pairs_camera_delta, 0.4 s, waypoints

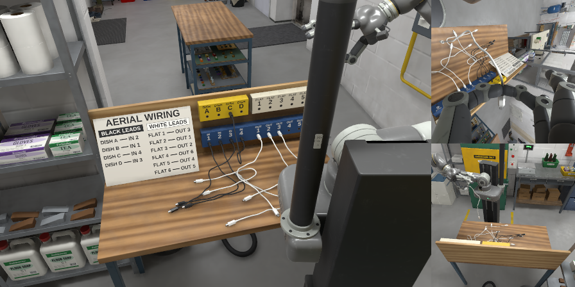R 336 -272 977, -75 51 42, -66 -61 -44, 0, tips 0 -13 159, 30 94 176, 0 7 161, -30 95 176. Base. Camera 944, -4 -80 -59

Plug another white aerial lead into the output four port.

position x=-2 y=+6 z=-24 rotation rx=-1.4 ry=-7.3 rz=-3.0 thumb thumb_x=+0 thumb_y=+14 thumb_z=-10 index index_x=+0 index_y=+0 index_z=+0 middle middle_x=+0 middle_y=-22 middle_z=-16 ring ring_x=+0 ring_y=+0 ring_z=+0 | base forward=+0 left=+0 turn_left=+0.0
